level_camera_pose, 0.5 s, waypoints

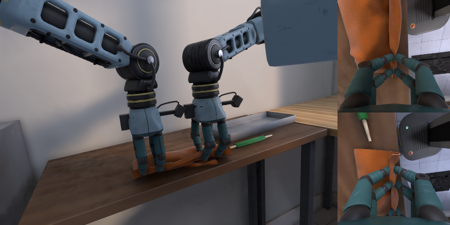R 79 186 430, 1 100 0, 28 0 -96, 0, tips 19 -9 129, 19 7 128, -19 8 129, -19 -8 129. L -60 187 389, 0 100 0, 27 0 -96, 0, tips 18 9 129, 19 -7 128, -19 -8 128, -19 8 129. Base. Camera 216, -2 18 98, 99 11 0
R520546357501600500528500404000t500500500i500500500m500500500r500500500 L485547347500600500527500404000t500500500i500500500m500500500r500500500 B500500500

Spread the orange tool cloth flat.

R519540360501600500528500404000t500510496i500486494m500485493r500514493 L484540350500600500527500404000t500491496i500511494m500512495r500488494
